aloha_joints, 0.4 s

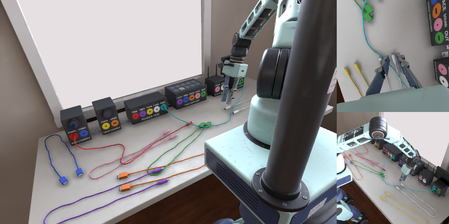R joints 57 51 30 94 -16 49 -117, 460 -244 841, -1 25 -97, 100 5 0, 26. Torso joints 366. Base. Camera -208 390 1303, 79 -36 -50, -46 -88 -10
[1.003, 0.897, 0.531, 1.638, -0.274, 0.862, -2.044, 0.19, 0.366, 0.000, 0.000, 0.000]

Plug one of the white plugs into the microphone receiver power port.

[1.007, 0.919, 0.530, 1.620, -0.274, 0.866, -2.054, 0.16, 0.366, 0.000, 0.000, 0.000]
